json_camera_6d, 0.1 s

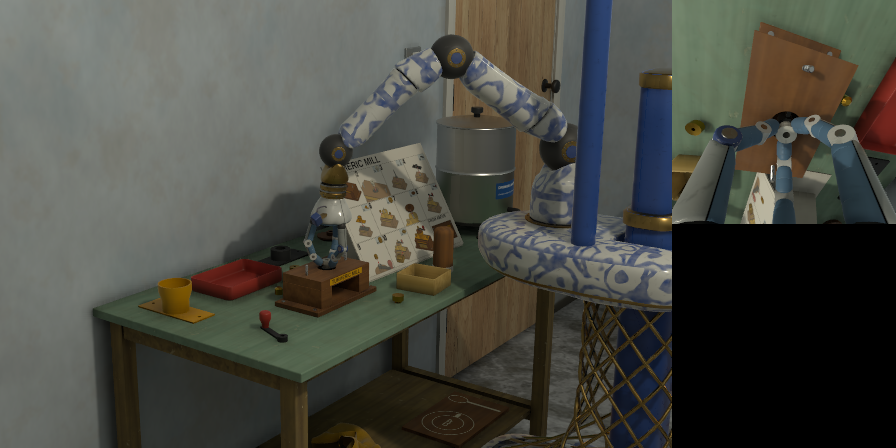R -18 81 2226, -7 96 26, -62 -25 74, 17, tips 0 -14 146, 16 9 146, -14 9 145. Base. Camera 750, 0 -97 -26
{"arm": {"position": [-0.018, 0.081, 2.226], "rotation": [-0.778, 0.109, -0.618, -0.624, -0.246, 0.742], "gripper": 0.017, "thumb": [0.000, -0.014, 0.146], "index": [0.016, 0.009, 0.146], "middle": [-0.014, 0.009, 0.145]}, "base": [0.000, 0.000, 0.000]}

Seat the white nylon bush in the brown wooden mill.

{"arm": {"position": [-0.018, 0.083, 2.226], "rotation": [-0.778, 0.109, -0.619, -0.624, -0.245, 0.742], "gripper": 0.015, "thumb": [0.000, -0.016, 0.146], "index": [0.017, 0.009, 0.146], "middle": [-0.015, 0.009, 0.145]}, "base": [0.000, 0.000, 0.000]}
